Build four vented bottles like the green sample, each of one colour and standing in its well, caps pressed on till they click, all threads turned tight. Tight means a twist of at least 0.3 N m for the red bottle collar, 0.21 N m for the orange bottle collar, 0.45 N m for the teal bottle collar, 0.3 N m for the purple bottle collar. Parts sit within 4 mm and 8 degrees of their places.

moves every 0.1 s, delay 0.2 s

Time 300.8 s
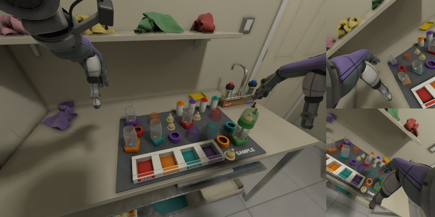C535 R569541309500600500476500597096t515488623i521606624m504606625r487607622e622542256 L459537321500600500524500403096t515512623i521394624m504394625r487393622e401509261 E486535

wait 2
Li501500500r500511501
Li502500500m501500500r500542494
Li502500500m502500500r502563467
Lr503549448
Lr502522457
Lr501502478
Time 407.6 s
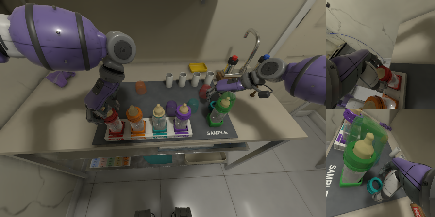C553 R563607342501600500412500548064t515507624i524586626m506587626r490540566e614534269 L452585310503600497572500569048t514484624i524420625m506422625r490457556e413517290 E497553

L499500500500473500500t501506500i500496500m501496500r500501505e493501496
L499499500500462500500t501502500i500499500r500501505
L499498500500454500500r500501505e484502490
L499499500500450500500r500501505
L500499500500448500500
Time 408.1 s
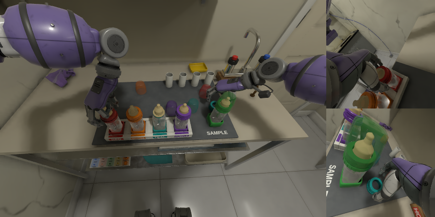C553 R563607341501600500412500548064t515507624i524586626m506587626r490540566e614534269 L452585310503600498536500593061t515491624i524415625m507416625r490459562e409518287 E497553

L500500499500450500500e473504479
L500499500500449500500
L499499500500450499500e470498470
L499499500500449499500
L500500499500449499500
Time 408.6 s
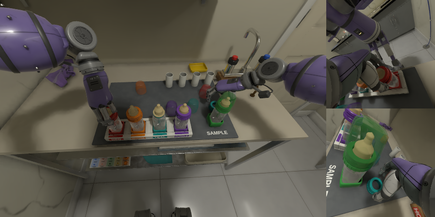C553 R563607341501600500412500548064t515507624i524586626m506587626r490540566e614534269 L452585310503600502448500586060t515491624i524415625m507416625r490460566e395519276 E497553

L500501499500450500500e473501463
L500499500500449500500
L500499500500450500500t500498500i499502500m500501500
Re500501500 L501500499500455499500t500492500i499508500m500507500e484497468
L501500499501461499500t500498500i500504500m500504500
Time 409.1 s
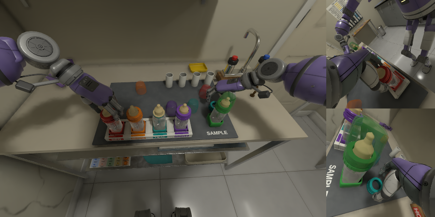C553 R563607342501600500412500548064t515507624i524586626m506587626r490540566e614534269 L452585310500600503401500512060t515491624i524415625m507416625r490460566e382520258 E497553

L501499500501475499500t500490500i500504500m500504500r500500499
Lt500498500i500503500m500503500r500500501
L500500500499509500500t500496500i500505500m500505500r500500501e501505505
L500501500499526500500t500496500i500503500m500502500
R500500500 L500501500500539500500t501482497i499507499m500506499r500500497
